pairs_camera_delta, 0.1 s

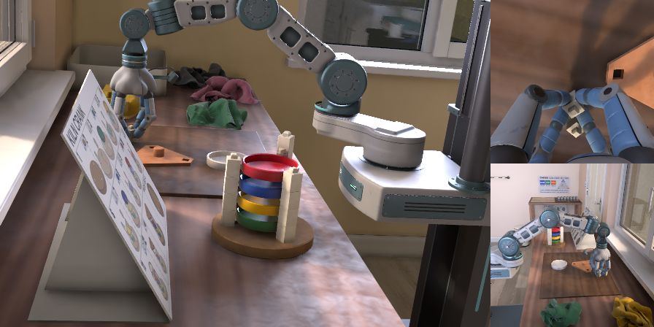R -282 -84 1694, -9 95 30, -47 23 -85, 19, tips 0 -17 157, 20 0 157, 0 21 157, -18 0 157. Camera 509, 9 -95 -31

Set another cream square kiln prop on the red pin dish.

position x=+2 y=-18 z=-7 grip=-15 thumb thumb_x=+0 thumb_y=+9 thumb_z=-4 index index_x=-14 index_y=+0 index_z=-7 middle middle_x=+0 middle_y=-14 middle_z=-7 ring ring_x=+15 ring_y=+0 ring_z=-7
